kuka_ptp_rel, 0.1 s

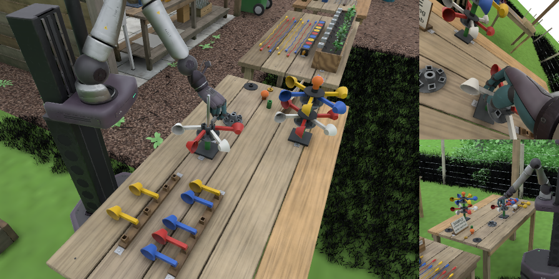R joints -59 38 -44 122 -13 -3 60, 498 119 137, 4 5 -100, 95 -30 3, 7, tips 14 36 124, 23 57 125, 6 58 124, -10 43 56, -22 42 51. Torso joints 687. Base. Camera 662 -798 827, -15 73 -66, 97 22 2

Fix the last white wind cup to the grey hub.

PTP_REL {A1 0.10, A2 0.50, A3 0.16, A4 -0.01, A5 0.19, A6 -0.41, A7 0.11}
GRIP(0.0)
